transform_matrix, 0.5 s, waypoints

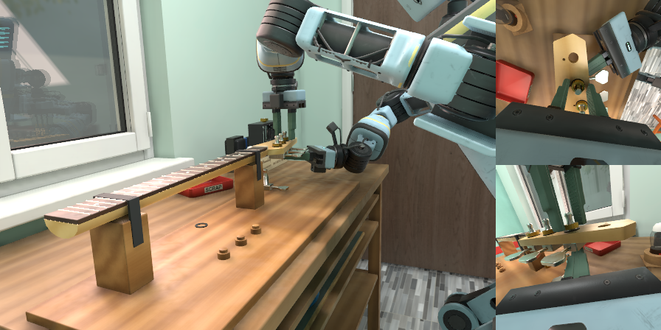R 551 32 98, 71 70 10, 70 -72 1, 0. L 553 36 156, 0 0 -100, -100 5 0, 33. Base. Camera 8 975 286, 57 -80 -19, -82 -58 -5
right matrix: -0.078 0.699 0.711 0.551 -0.067 -0.715 0.696 0.032 0.995 0.007 0.103 0.098; gripper: 0.000
left matrix: -0.050 -0.999 -0.002 0.553 -0.999 0.050 0.000 0.036 0.000 0.002 -1.000 0.156; gripper: 0.033
base: 0.000 0.000 0.000

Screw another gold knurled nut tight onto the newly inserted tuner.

right matrix: -0.090 0.698 0.710 0.551 -0.078 -0.716 0.694 0.032 0.993 0.007 0.118 0.102
left matrix: -0.437 -0.899 -0.004 0.552 -0.899 0.437 -0.006 0.036 0.007 0.001 -1.000 0.156; gripper: 0.000
